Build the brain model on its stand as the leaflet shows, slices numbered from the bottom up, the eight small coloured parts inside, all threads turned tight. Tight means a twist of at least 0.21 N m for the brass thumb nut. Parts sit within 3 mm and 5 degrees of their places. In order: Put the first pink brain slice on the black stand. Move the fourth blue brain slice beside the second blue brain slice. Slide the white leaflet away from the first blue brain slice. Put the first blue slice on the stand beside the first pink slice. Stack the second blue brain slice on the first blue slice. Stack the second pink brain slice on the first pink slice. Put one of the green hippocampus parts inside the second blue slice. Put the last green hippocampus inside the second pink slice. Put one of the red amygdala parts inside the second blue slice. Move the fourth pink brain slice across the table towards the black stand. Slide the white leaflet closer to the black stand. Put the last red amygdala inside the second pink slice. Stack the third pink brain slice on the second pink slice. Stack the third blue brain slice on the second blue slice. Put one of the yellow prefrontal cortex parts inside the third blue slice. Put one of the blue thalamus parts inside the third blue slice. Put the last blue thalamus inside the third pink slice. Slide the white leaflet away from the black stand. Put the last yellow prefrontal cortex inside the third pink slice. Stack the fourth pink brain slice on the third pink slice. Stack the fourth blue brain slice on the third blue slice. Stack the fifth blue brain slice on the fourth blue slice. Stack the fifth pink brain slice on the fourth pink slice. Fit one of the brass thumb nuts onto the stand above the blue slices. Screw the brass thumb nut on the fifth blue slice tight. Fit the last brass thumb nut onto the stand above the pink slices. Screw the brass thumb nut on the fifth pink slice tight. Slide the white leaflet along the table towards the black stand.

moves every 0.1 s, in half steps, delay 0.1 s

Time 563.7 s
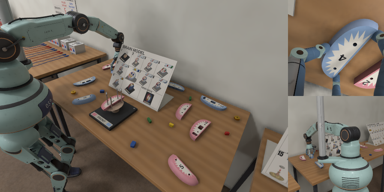C535 R462646544506600492430510571099t500478647i565539646m435539646e414547483

R500478500
R496456499
R471442490
R444440482
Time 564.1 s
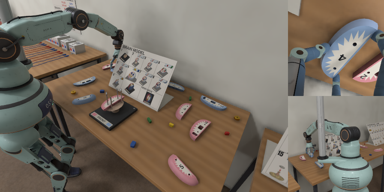C535 R460638543506600492430510571099t500478647i565539646m435538646e413537482

R418454472
R399474466
R393488463
R390494464
